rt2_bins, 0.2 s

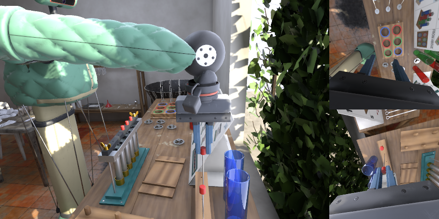R 905 -561 275, 0 0 -100, -99 -12 0, 12. L 464 433 369, 0 0 -100, 96 -27 0, 50. Camera 946 -962 510, -28 90 -32, 96 27 -7

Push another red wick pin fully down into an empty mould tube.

0 128 128 145 128 128 128 254 128 128 128 128 128 128 138
